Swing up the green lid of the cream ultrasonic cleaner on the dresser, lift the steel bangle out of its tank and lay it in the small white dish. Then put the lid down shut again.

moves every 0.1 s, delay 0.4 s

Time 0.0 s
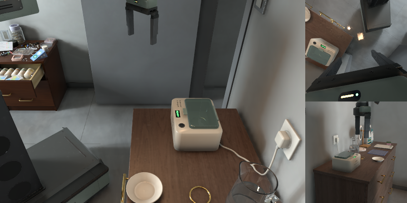C537 R491594472500600500428500570110e467527477

hold
R502500498500501499500
R505500496501503498500
R511500491502506496500
R517499485503509493489
R521498479504512491500
R523497476505514490486
R524496474504514489500
R523495472504513489485
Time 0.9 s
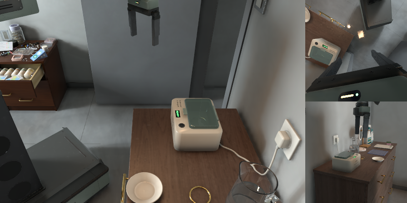C537 R495594469505600501433502574100e467527475

R521493471504513489500
R521492469504514489486
R520491468504514489500
R519491467505514490500
R517490466505514490500
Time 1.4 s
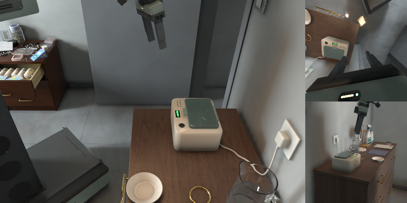C537 R507592455524597506454506589070e467527461

R516489464504514489500
R513488466503513490500
R511489469503511491500
R508491476503509493500
R505494482502506495500
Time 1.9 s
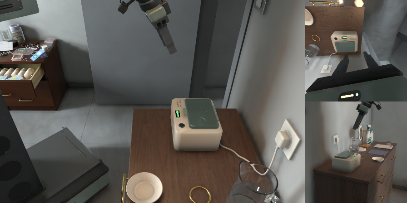C537 R518587436545589505482503598056e465527443

R503496489501504497500
R501498494
R501499497500501499500
R501499498
hold
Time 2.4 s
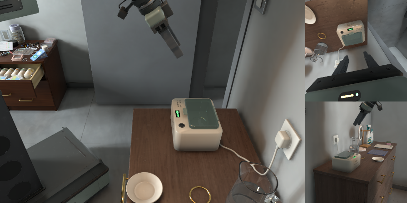C537 R521583424556583502497500600056e463527435

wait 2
R500501500
R500505500e499505501
R500510500e499511501
R500516500e499516501
R500520500e500520501
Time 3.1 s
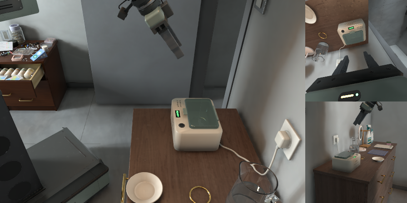C537 R522582423556583501498500600056e462527434

R500525500e502521501
R500528500e504522501
R500528500e503522501
R500527500e502522501
R500526500e500522501
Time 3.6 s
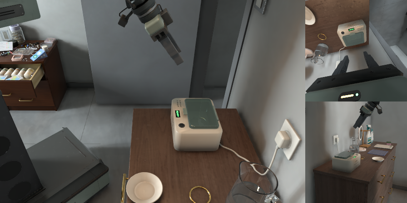C537 R522589423556583501498500600056e462533434

R500525500e499522501
R500526500e500522501
R499526500e500522501
R500526500e500522501
R500525500e500522501
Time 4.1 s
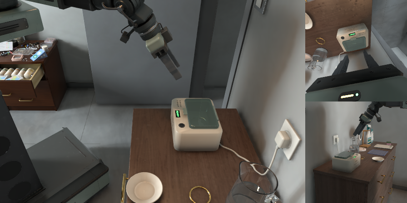C537 R522602423555584501498500600056e464546434

R500526500e501522501
R500526500e500522501
R500526500e501522501
R500526500e500522501
R500526500e500522501
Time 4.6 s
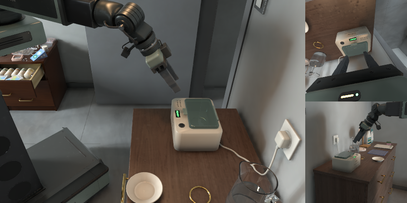C537 R522614423555584501498500600056e463558434

R500525500e500522501
R500525500e500522501
R500523500e499522501
R500520500e496522501
R500514500e497516501
